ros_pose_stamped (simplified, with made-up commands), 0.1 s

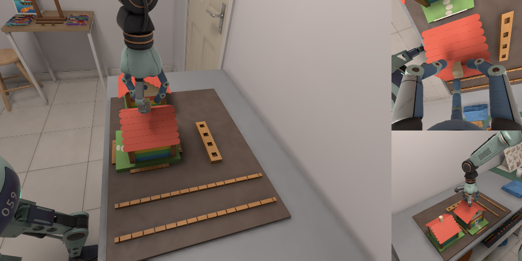R 422 110 997, -1 1 -100, 70 -71 -1, 45, tips 0 -30 147, 26 15 147, -26 15 146. Base. Camera 409 -334 1320, 25 67 -70, 96 -27 8
pose: {position: {x: 0.4217, y: 0.1098, z: 0.9969}, orientation: {x: -0.925, y: -0.379, z: 0.001, w: 0.007}}
gripper: {position: 0.0447}
thumb: {thumb_x: 0.0000, thumb_y: -0.0304, thumb_z: 0.1469}
index: {index_x: 0.0262, index_y: 0.0151, index_z: 0.1467}
middle: {middle_x: -0.0263, middle_y: 0.0153, middle_z: 0.1463}
base: {forward: 0.0000, left: 0.0000, turn_left: 0.000}

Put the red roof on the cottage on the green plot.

pose: {position: {x: 0.4215, y: 0.1088, z: 1.0218}, orientation: {x: -0.925, y: -0.379, z: 0.001, w: 0.007}}
gripper: {position: 0.0751}
thumb: {thumb_x: 0.0000, thumb_y: -0.0484, thumb_z: 0.1469}
index: {index_x: 0.0412, index_y: 0.0241, index_z: 0.1467}
middle: {middle_x: -0.0413, middle_y: 0.0243, middle_z: 0.1463}
